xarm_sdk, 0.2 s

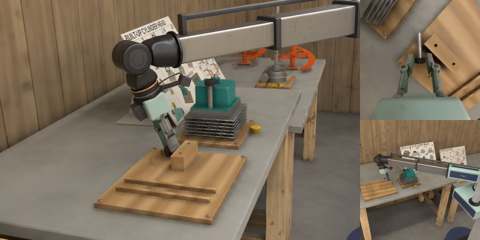R 621 649 35, -24 -25 -94, -72 69 0, 29. Base. Camera 209 1633 446, 34 -88 -32, -94 -35 -4
arm.set_servo_cartesian([621.0, 649.4, 34.6, -179.9, -20.4, -133.7])
arm.set_gripper_position(260)
base.move(0.0, 0.0, 0.0)

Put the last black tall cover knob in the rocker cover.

arm.set_servo_cartesian([621.0, 649.5, 22.6, -179.9, -20.4, -133.5])
base.move(0.0, -0.1, 0.0)
